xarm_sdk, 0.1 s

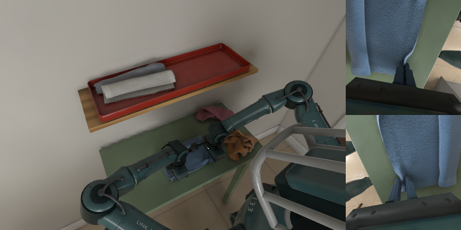R 402 -31 16, 4 0 -100, 100 1 4, 14. L 396 142 16, 4 1 -100, -100 1 -4, 4. Base. Camera 53 316 836, 60 -29 -75, -44 -90 -1
right.set_servo_cartesian([402.2, -31.1, 15.9, 177.9, 0.2, 90.3])
right.set_gripper_position(107)
left.set_servo_cartesian([396.0, 142.2, 15.9, -177.9, 0.4, -90.3])
left.set_gripper_position(29)
base.move(0.0, 0.0, 0.0)

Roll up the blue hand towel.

right.set_servo_cartesian([403.4, -30.9, 15.0, 178.2, -0.1, 90.3])
left.set_servo_cartesian([396.0, 142.4, 14.9, -178.0, 0.4, -90.3])
